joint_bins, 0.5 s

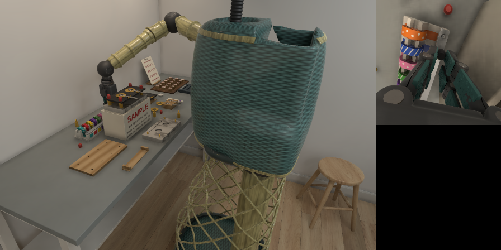R joints 102 28 59 99 -82 -63 -30, 749 -62 945, 1 1 -100, -100 -9 -1, 15. Torso joints 754. Base. Camera -202 945 1575, 36 -79 -49, -91 -42 2

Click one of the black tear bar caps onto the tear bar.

125 134 126 128 125 129 123 15 127 128 128 128
